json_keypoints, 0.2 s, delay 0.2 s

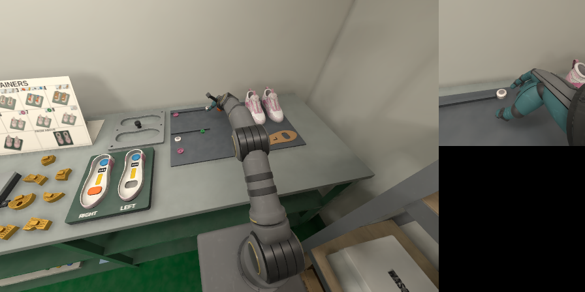R 755 32 885, 41 55 -73, 83 -56 4, 36, tips 12 6 105, 13 73 106, 5 36 62. Base. Head -12 48. Camera 17 142 1391, 65 -14 -74, -21 -98 0
{"arm": {"points": [706.0, -34.2, 972.2, 731.7, 47.3, 883.5, 778.0, 16.1, 885.8], "thumb": [12.4, 6.0, 104.8], "index": [12.5, 72.7, 105.7], "middle": [5.0, 36.4, 62.1]}, "base": [0.0, 0.0, 0.000], "head": [-0.209, 0.839]}

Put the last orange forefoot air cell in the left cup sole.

{"arm": {"points": [710.9, -102.7, 944.0, 759.8, -22.6, 864.1, 796.7, -64.9, 864.0], "thumb": [12.5, 5.9, 104.8], "index": [12.6, 72.9, 105.7], "middle": [5.0, 36.4, 62.2]}, "base": [0.0, -0.1, 0.000]}
